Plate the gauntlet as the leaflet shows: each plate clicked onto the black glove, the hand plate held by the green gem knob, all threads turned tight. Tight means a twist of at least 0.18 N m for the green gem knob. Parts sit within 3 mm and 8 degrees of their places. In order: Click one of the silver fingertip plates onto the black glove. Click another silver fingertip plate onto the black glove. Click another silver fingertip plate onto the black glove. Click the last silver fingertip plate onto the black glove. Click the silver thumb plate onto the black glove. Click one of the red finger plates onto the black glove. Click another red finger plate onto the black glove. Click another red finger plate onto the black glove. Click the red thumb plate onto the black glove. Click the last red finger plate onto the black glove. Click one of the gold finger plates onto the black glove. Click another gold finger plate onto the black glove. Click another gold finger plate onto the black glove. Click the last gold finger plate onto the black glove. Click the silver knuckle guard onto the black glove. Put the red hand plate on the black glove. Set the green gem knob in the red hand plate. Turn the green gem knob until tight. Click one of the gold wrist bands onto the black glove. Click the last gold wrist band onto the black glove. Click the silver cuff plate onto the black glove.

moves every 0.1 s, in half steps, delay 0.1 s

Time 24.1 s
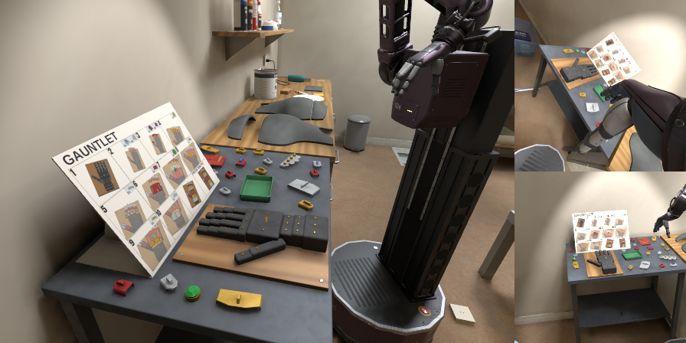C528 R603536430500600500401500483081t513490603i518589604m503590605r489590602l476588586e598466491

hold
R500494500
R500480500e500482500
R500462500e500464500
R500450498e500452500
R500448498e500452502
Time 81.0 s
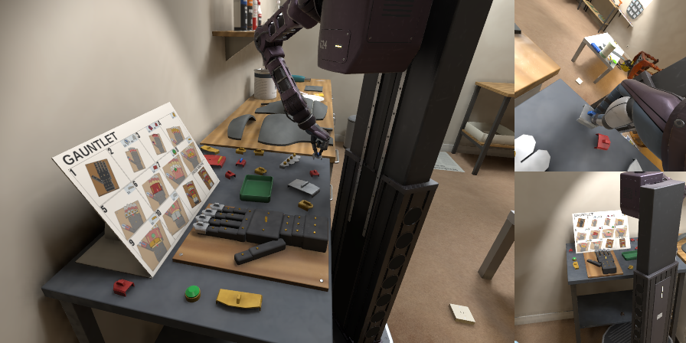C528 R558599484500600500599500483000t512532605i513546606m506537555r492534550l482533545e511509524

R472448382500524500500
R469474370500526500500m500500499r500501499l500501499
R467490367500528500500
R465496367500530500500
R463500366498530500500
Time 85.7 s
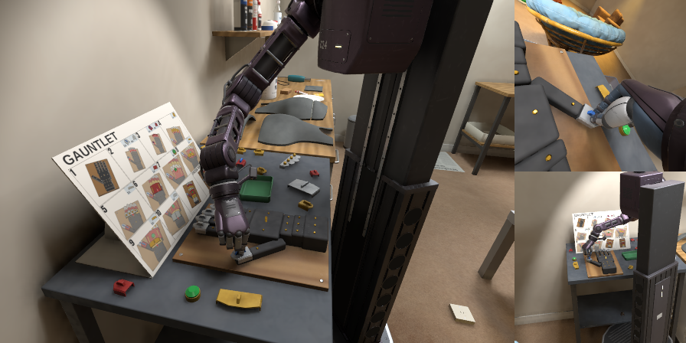C528 R493608365502600498534497406000t513532605i514545606m506537554r492536548l482535544e491544449

R502526500t500511497i501490497
R502530502
R500502498
hold
hold
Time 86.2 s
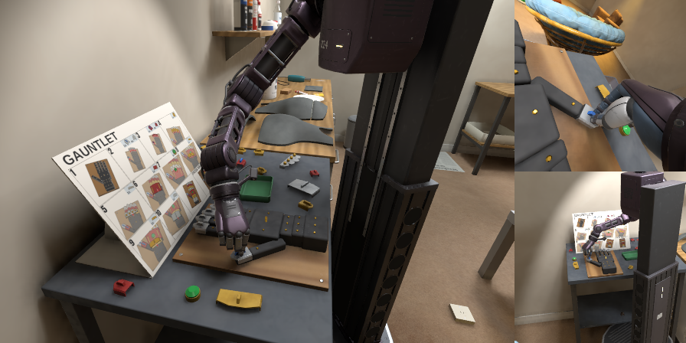C528 R493608365502600497534497406000t512532605i514545606m506537554r492536548l482535544e491544448

hold
hold
R500504500
Rt501509497i501493498
R502502502t500503499i500498499
R501496504t500499500i500501500
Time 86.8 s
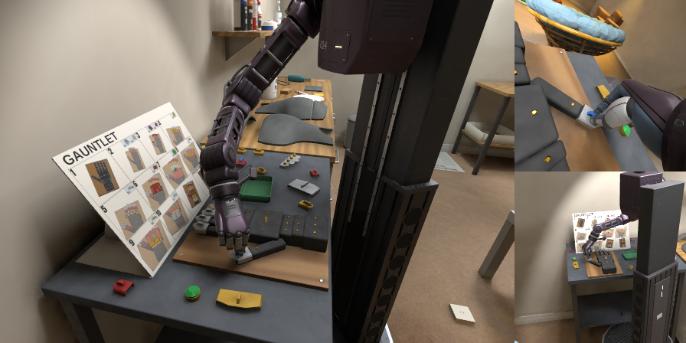C528 R493608365502600497534497406000t512531605i514545606m506537554r492536548l482535544e491544449

R506466511500496500500t500496500i500503500
R514436523500492500500t501494500i500504500
R530424553500482502500t501490499i499514499m500499504r500499503l500499502
R547436581502470500500t500494499i498513499m500500505l501498503
R560460599502462500500i499508498m500500505l501498503
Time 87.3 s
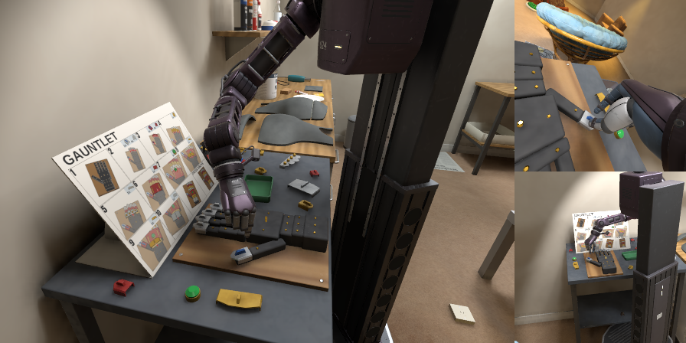C528 R497597372501600497542497409008t513523605i513552607m506536556r492535550l482534545e488542456

R565480606502460500500m500500502r500500502l500500504
R568494609502458500500t500501500m500500502
R566498609502458498500r500500502
R566500611502458498500m500500502l500500501
R566502611502458498500r500500502
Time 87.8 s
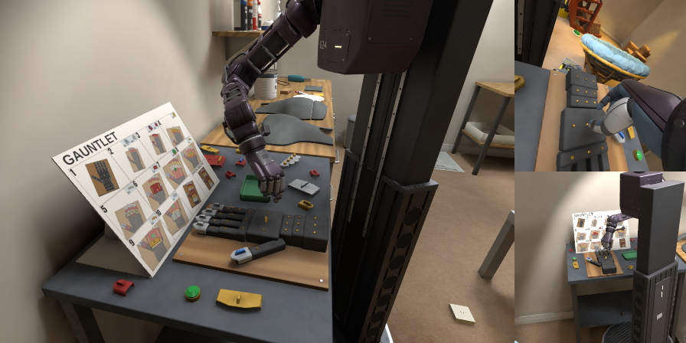C528 R514593400501600499572498430011t512522604i513557605m506536561r492535553l482533550e487536479

R566502611502458500500m499500502
R566500609502458500500
R566500609500458500500r500499501
R566500609500458500500
R566502611502458500500
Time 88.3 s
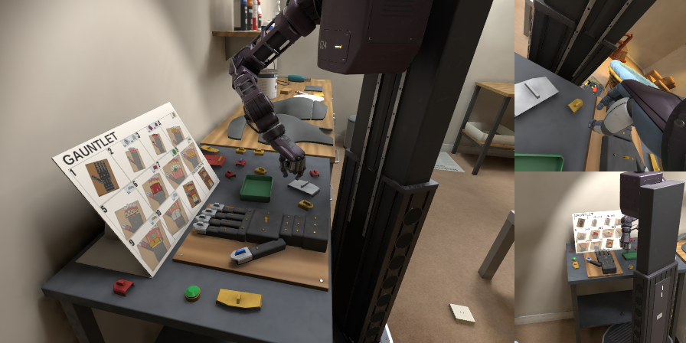C528 R529593427500600499591499459011t512523604i513557605m505536563r492534555l482533550e492530496

R566500611502458500500
R566500609502458500500
R566502609502460500500
R565510606502460500500
R561520606502460500500
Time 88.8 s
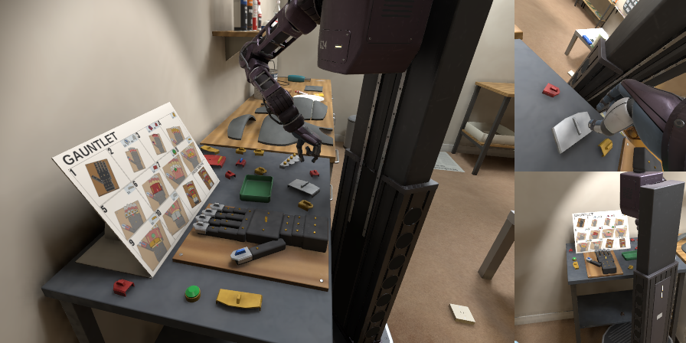C528 R544593452500600500599500489011t512523604i513557605m505536563r492534555l482533550e498525507

R555540592502464500500
R544558576500472500500
R528564546500482500500
R514556521e501520486
R503536505
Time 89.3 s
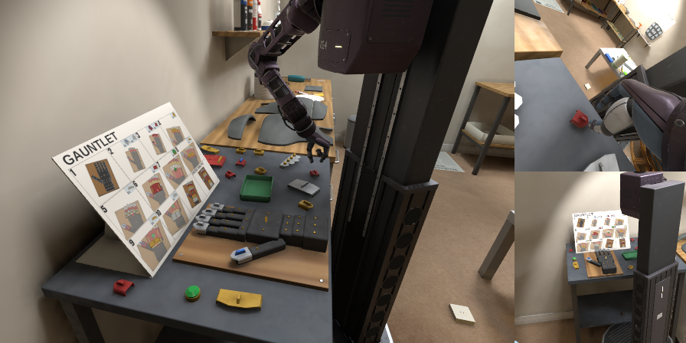C528 R554605471499600499599501513011t512523604i513557605m505536563r492534555l482533550e505524513

R500518500
hold
hold
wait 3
R498500498500498500500
R498502498t500505500i500497500
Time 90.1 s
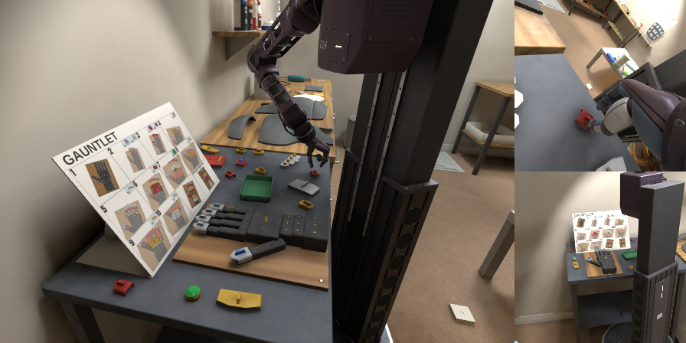C528 R555608471499600500599501513011t512523604i513557605m505536563r492534555l482533550e505527511

R499514496502498498500
R499526496t500505500i500497500
R499526496t500505500i500496500
R498518498t500504500
R500508498t500504500i500496500
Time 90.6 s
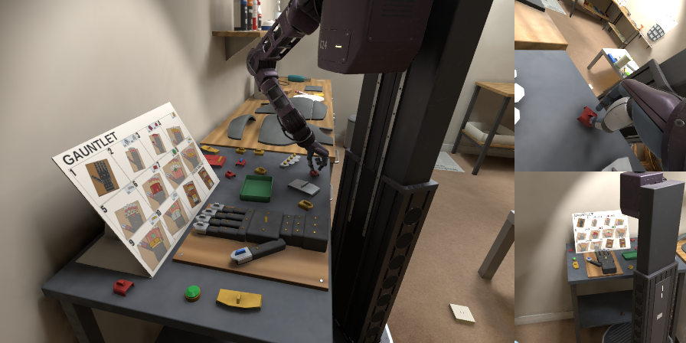C528 R554612471500600500599500515004t513528605i513554605m505536563r492534555l482533550e504529509

Rt500505500i500496500
Ri500496500
Rt500505500i500496500
Rt500503499i500498499
Rt501507497i501494498m500500498r500500499l501500499
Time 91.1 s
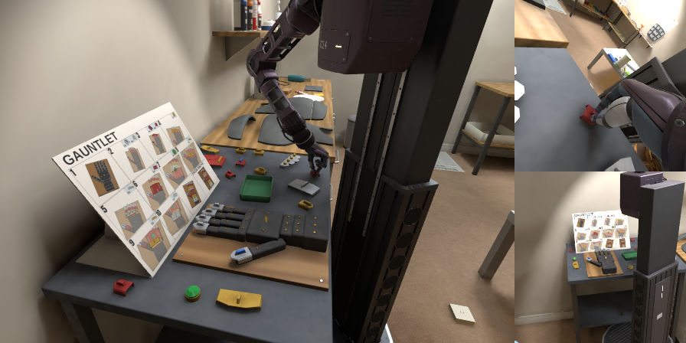C528 R554613471500600500599500515000t513533605i513549606m505536563r492534555l482533550e505530508

Rt501508496i501493497m501500497r500500497l501500498
Rt501508497i501492497
Rm500500497l500500498
R499500496i501493498m500500497r500500498l500500498
Rr500500498
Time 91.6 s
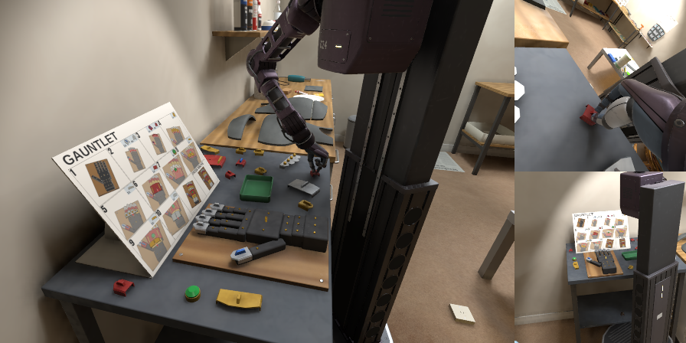C528 R554613471500600500599500515000t513534604i513548605m506537560r492534553l482533548e505530508

Rm500500497r500500498l500500498
hold
hold
R500496498m500501498r500501499l500501499
R498488498
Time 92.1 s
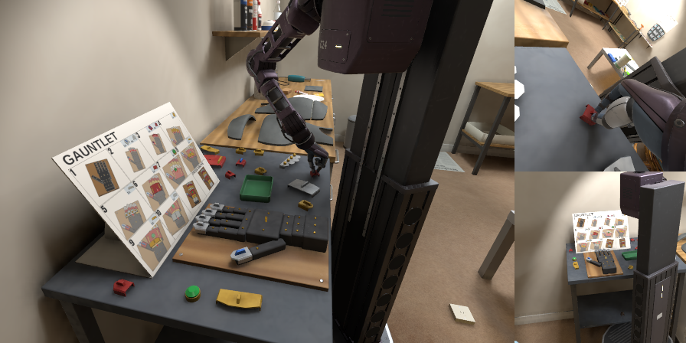C528 R554613470500600500599500515000t513534604i513549605m505537556r492534550l482533545e504530508

R497458493500504500500
R492428486500510500500r499501499l500501499
R482410466500526500500
R470414445500542500500
R460434425500558500500
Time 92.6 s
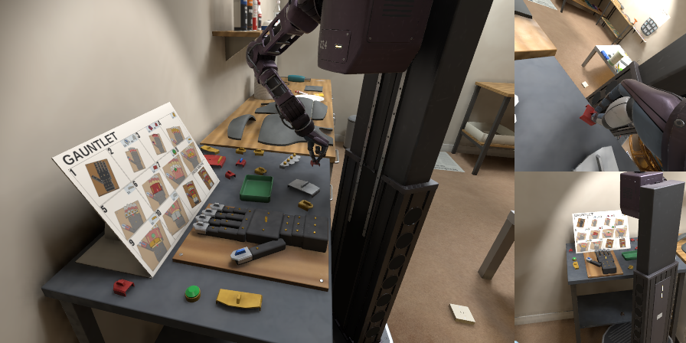C528 R551597465500600500600500499000t513534604i513549605m506538554r491535549l482535544e504522514

R454462413500566500500
R448484410500570500500
R444494410500572500500
R436500412500570500500
R429500415498570500500
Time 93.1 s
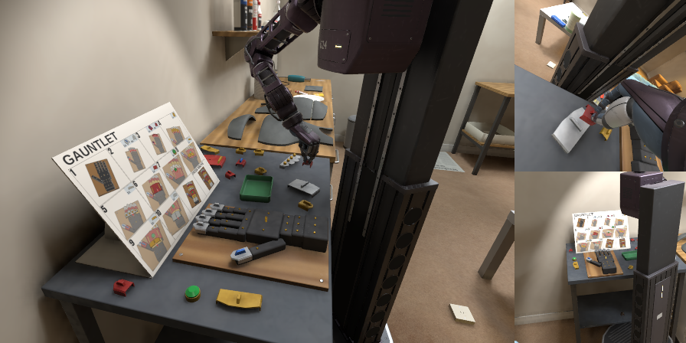C528 R538592444500600501584500445000t513534604i513549605m506538554r491535549l482535544e502522513

R420500421498568500500
R415500426500566500500
R406502429500564502500
R401502432500564502500
R395500435500562502500
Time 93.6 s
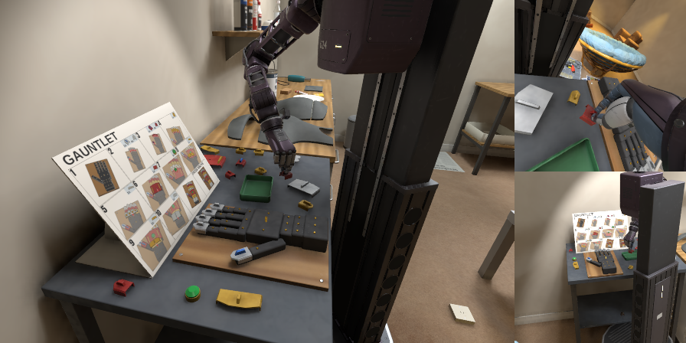C528 R519592428501600500547500412000t513534604i513549605m506538554r491535549l482535544e501525509

R392500436500560502500
R390502438500558502500
R392508440500558502500
R397522445500554502500
R408536451500550502500
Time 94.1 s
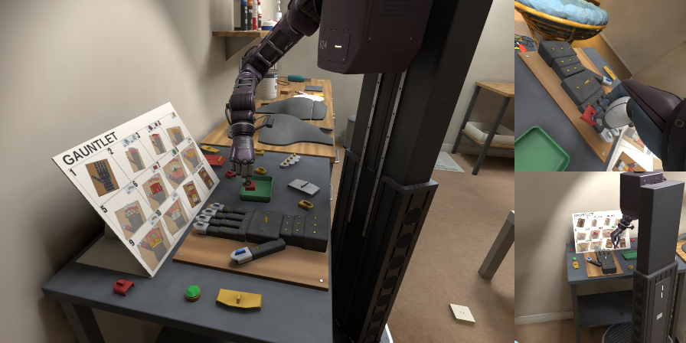C528 R491594412501600500496500400000t513534604i513549605m506538554r491535549l482535544e499534499

R436546465500536502500
R463548479500520502500
R485536491500508502500
R494520497
R498508498
